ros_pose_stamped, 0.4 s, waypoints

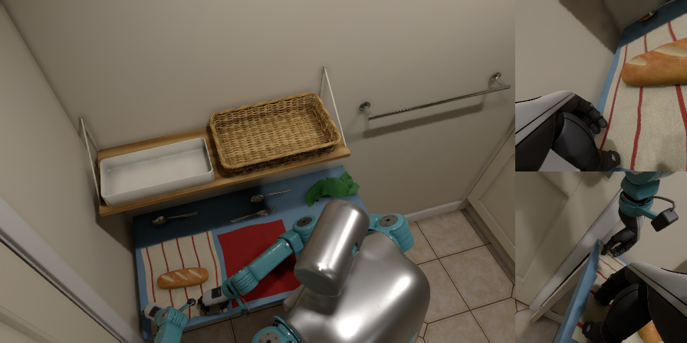R 388 239 17, 4 5 -100, 63 78 6, 36, tips 15 21 124, 21 72 125, 4 73 125. L 484 402 20, 3 1 -100, -94 -33 -4, 40, tips 15 -19 125, 21 -74 126, 4 -75 125. Base. Camera -86 397 1386, 48 -39 -79, -67 -75 -3
right_pose: {position: {x: 0.3884, y: 0.2394, z: 0.0174}, orientation: {x: 0.333, y: 0.942, z: 0.030, w: 0.011}}
right_gripper: {position: 0.0365}
right_thumb: {thumb_x: 0.0152, thumb_y: 0.0209, thumb_z: 0.1241}
right_index: {index_x: 0.0212, index_y: 0.0722, index_z: 0.1253}
right_middle: {middle_x: 0.0044, middle_y: 0.0725, middle_z: 0.1254}
left_pose: {position: {x: 0.4841, y: 0.4018, z: 0.0200}, orientation: {x: -0.815, y: 0.579, z: -0.010, w: 0.015}}
left_gripper: {position: 0.0401}
left_thumb: {thumb_x: 0.0145, thumb_y: -0.0194, thumb_z: 0.1245}
left_index: {index_x: 0.0211, index_y: -0.0744, index_z: 0.1256}
left_middle: {middle_x: 0.0038, middle_y: -0.0747, middle_z: 0.1254}
base: {forward: 0.0000, left: 0.0000, turn_left: 0.000}

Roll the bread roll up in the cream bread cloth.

right_pose: {position: {x: 0.3887, y: 0.2394, z: 0.0154}, orientation: {x: 0.342, y: 0.939, z: 0.021, w: 0.004}}
right_gripper: {position: 0.0364}
right_thumb: {thumb_x: 0.0151, thumb_y: 0.0207, thumb_z: 0.1241}
right_index: {index_x: 0.0211, index_y: 0.0718, index_z: 0.1254}
right_middle: {middle_x: 0.0046, middle_y: 0.0720, middle_z: 0.1254}
left_pose: {position: {x: 0.4847, y: 0.4014, z: 0.0174}, orientation: {x: -0.817, y: 0.576, z: -0.009, w: 0.015}}
left_gripper: {position: 0.0404}
left_thumb: {thumb_x: 0.0147, thumb_y: -0.0191, thumb_z: 0.1246}
